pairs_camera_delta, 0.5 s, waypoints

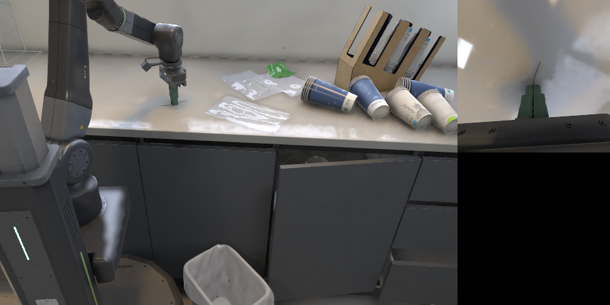R -189 -178 1330, -1 82 57, -54 -48 69, 0. Camera 1422, 1 -82 -57

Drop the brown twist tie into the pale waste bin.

position x=+0 y=-14 z=-16 rotation rx=+0.1 ry=+0.0 rz=+0.2 grip=+1
